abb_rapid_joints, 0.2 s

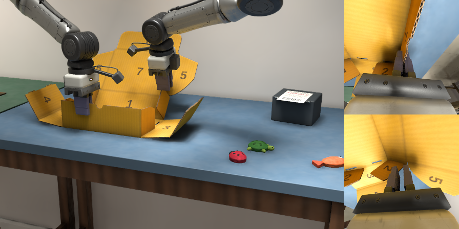R joints 59 27 -97 95 45 -69 -12, 488 -91 103, 25 0 -97, 97 2 25, 12. L joints 66 22 -124 109 51 -61 15, 308 75 59, -1 0 -100, -100 1 1, 2. Torso joints 508. Base. Camera -712 -551 413, 90 33 -30, 34 -94 0
T_ROB_R: MoveAbsJ [58.9,27.3,-97.0,94.7,44.7,-68.9,-12.0], vmax, fine, tool0;
T_ROB_R: g_MoveTo 12.4;
T_ROB_L: MoveAbsJ [66.3,21.5,-124.4,109.4,50.8,-61.2,14.8], vmax, fine, tool0;
T_ROB_L: g_MoveTo 2.5;
Set_torso [507.8];
Set_base [0.0,0.0,0.0];

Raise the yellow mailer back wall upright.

T_ROB_R: MoveAbsJ [57.7,28.4,-97.6,98.8,42.2,-70.4,-8.9], vmax, fine, tool0;
T_ROB_R: g_MoveTo 13.0;
T_ROB_L: MoveAbsJ [66.1,21.6,-124.0,109.2,50.6,-61.5,16.0], vmax, fine, tool0;
T_ROB_L: g_MoveTo 0.0;
Set_base [0.0,-0.1,0.0];
